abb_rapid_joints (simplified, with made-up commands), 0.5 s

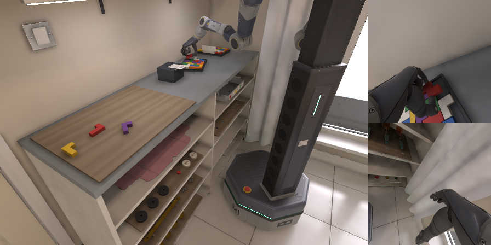R joints -24 17 143 51 25 -59 -136, 220 -331 624, -1 0 -100, 100 1 -1, 96, tips 15 -12 123, 21 106 124, 4 106 125, -13 107 122, -28 104 102. L joints -8 32 28 67 -40 -71 49, 566 369 913, 0 -2 -100, -44 -90 2, 21, tips 17 -22 106, 17 -71 107, 6 -45 62, -10 -43 56, -22 -42 51. Torso joints 718. Base. Camera -799 711 1327, 81 -17 -56, -23 -97 -4
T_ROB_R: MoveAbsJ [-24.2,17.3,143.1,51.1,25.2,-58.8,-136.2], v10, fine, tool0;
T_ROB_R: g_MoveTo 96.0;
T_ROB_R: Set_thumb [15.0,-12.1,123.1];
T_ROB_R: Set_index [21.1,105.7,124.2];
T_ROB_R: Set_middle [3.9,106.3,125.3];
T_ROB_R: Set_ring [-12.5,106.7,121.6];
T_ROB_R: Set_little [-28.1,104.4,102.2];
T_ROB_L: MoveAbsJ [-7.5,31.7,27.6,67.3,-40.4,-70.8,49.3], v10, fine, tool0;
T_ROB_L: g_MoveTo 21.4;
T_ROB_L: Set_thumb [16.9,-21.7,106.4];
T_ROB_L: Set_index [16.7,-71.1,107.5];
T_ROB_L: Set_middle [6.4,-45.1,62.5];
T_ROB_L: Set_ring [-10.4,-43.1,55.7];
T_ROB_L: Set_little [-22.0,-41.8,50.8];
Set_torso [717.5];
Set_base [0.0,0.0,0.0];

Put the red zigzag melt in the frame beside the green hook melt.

T_ROB_R: Set_thumb [14.9,-12.0,123.1];
T_ROB_L: MoveAbsJ [-8.0,32.4,27.2,65.4,-40.6,-69.9,50.5], v30, fine, tool0;
T_ROB_L: g_MoveTo 6.4;
T_ROB_L: Set_thumb [17.2,-29.1,104.1];
T_ROB_L: Set_index [17.9,-63.0,104.9];
T_ROB_L: Set_middle [6.4,-45.1,62.4];
T_ROB_L: Set_ring [-10.7,-43.4,55.5];
T_ROB_L: Set_little [-21.6,-41.7,50.8];
Set_base [0.1,-0.1,0.0];
